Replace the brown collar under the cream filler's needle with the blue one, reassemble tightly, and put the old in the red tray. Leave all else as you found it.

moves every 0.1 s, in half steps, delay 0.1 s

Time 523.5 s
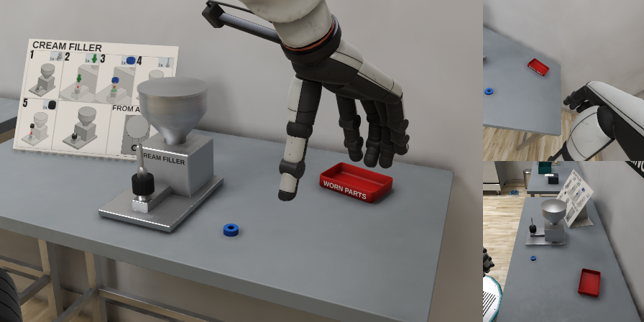C524 R530580416501600500569499572136t521485675i530648677m506649678r482650673l460647646e418508344

hold
B505501502
B517503506
B532507512
B545510516
B551511518
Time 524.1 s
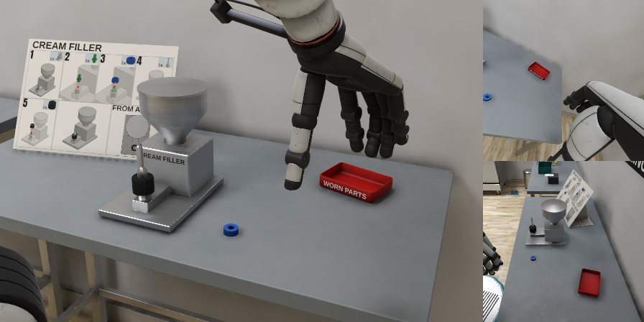C524 R534580430501600501567499574136t521484675i530648677m506649678r482650673l460647646e425508354

R501500502 B552511519
B547510518
B536507514
B520504508
hold
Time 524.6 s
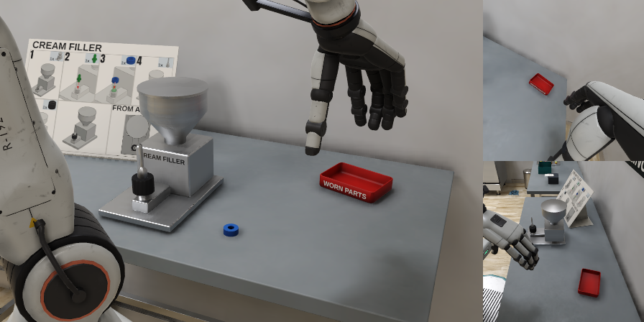C524 R542580456500600500563500578136t521484675i530649677m506649678r482650673l460647646e436508373

hold
hold
hold
hold
hold
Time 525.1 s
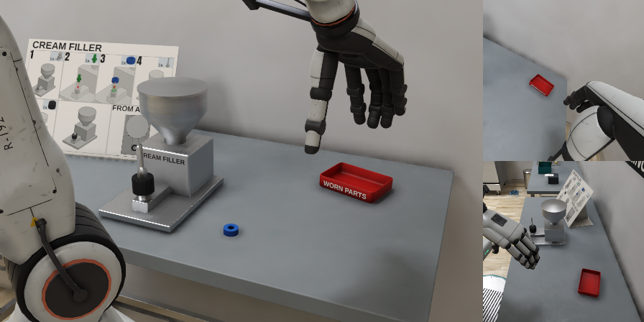C524 R541580455501600500563499578136t521484675i530649677m506649678r482650673l460647646e436508373

hold
hold
Ri501500500r500491501l500499501
Ri502500500m502500500r500454496l502475509
Ri503500500m503500500r502414462l507431500
Rr503425433l510413463
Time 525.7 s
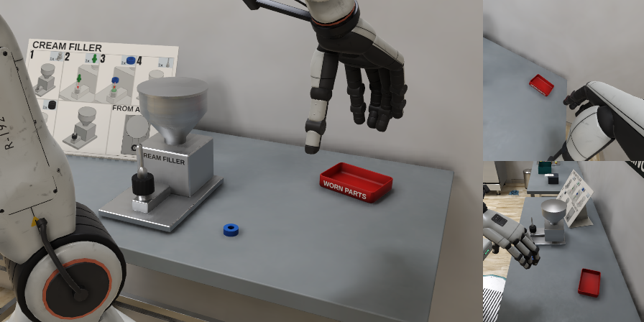C524 R541580455501600500563499578136t521484675i532648677m507649678r483595665l463614655e436508373

Rr503462431l506442435
Rr501493461l502481444
Ri501500500r501499487l500500474
Rr500500497l501500497
R493500504500502500500t500505501i500492501m500495500r500500498l501500497
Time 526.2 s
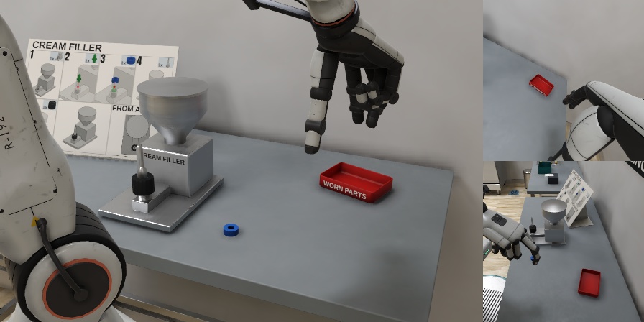C524 R541580455501600500563499578136t521484675i534648677m509649678r486557596l469555588e436508373

R481500512500506500500t500510501i500487501m500489500
R460502523500514500500t500511501i500487500m500488500
R440502536500520500500t500513500i500489500m500488500
R426504544500524500500t500512500i500488500m500488500
R424504545499526498500t500512500i500487500m500488500
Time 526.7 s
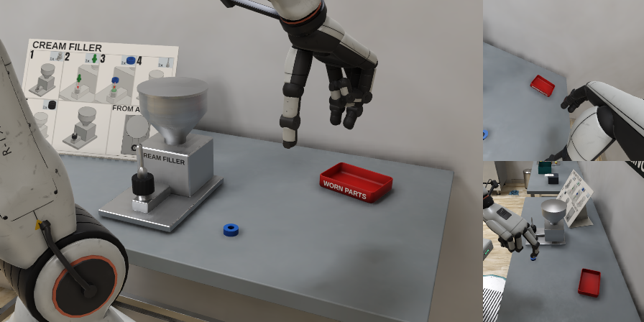C524 R529581463500600500574500568107t522502677i533628678m508632678r486557594l470555585e433510365

R421506547500526500500t500513500i500488500m501488500
R418504550501526502500t500512500i500488500m501488500
R414506552501528502500t500511500i500488500m500488500
R410506552500530500500t500510500i500488500m500488500
R407508551498532501500t500510500i500495500m500488500
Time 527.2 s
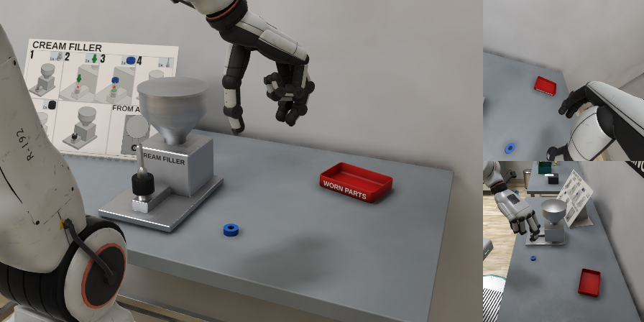C524 R505582476502600500589498546069t521520677i533608678m509612678r486557594l470555585e443510360

R406508550499532503500t500509500i500495500m500495500
R403508549499530503500t500502500m500495500
R404508546499530503500t500503500
R402510543500530504500t500501500i500499500m500498500l500500499
R399512538499530506500t501513498i500494499m500494498r500501497l500501497
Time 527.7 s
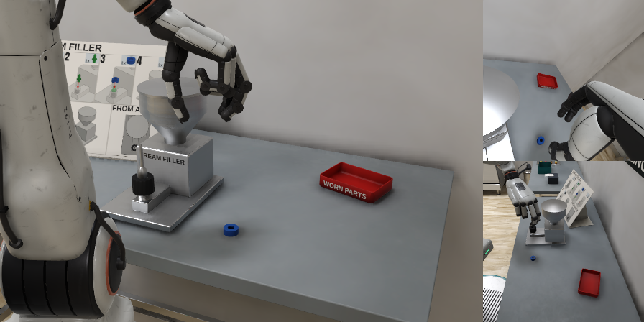C524 R479584490502600501598498517054t522528677i533603678m509603678r486557594l470555585e451507376

R401514534498530504500t500502500i501500500m500499500r500501500l501500500
R402528531498530504500i500502500m500501500r500500501
R411546528499530506500m500503501
R436570519499526506500i500501500
R464590511499522506500
